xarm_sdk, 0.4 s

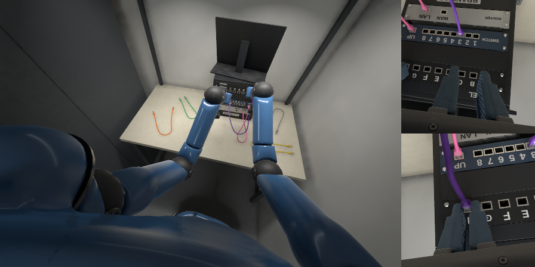R 794 -50 235, 76 7 -65, -12 99 -3, 11. L 710 94 246, 78 -8 -61, 10 99 0, 27. Base. Camera 99 24 742, 56 19 -81, 32 -95 0
right.set_servo_cartesian([794.1, -50.0, 235.4, -177.0, 49.2, -171.0])
right.set_gripper_position(99)
left.set_servo_cartesian([709.6, 94.3, 246.1, -179.8, 52.1, 174.1])
left.set_gripper_position(242)
base.move(0.0, 0.0, 0.0)

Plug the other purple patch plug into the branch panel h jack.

right.set_servo_cartesian([795.7, -49.6, 235.6, -180.3, 50.8, -175.4])
right.set_gripper_position(47)
left.set_servo_cartesian([710.4, 94.1, 245.8, -179.8, 52.1, 174.1])
base.move(0.0, 0.1, 0.0)
